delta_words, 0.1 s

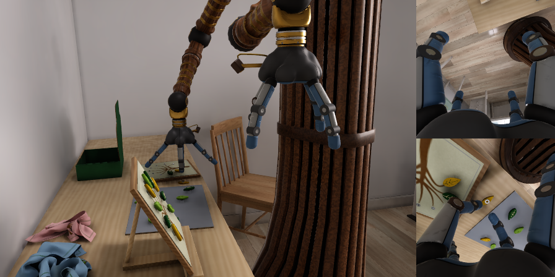R -128 470 1452, 1 100 0, 5 0 -100, 28, tips 0 -24 179, 143 0 161, 0 24 179, -145 0 158. L 169 171 748, 0 100 0, -60 0 80, 195, tips 0 110 179, 110 0 179, 0 -110 179, -110 0 179. Base. Camera 545, -1 23 97, 100 3 0

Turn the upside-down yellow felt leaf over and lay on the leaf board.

R right 3 down 2 near 4 tipaway 0 close 1t500500500i505500496m500500500r499500499 L right 0 B500500500
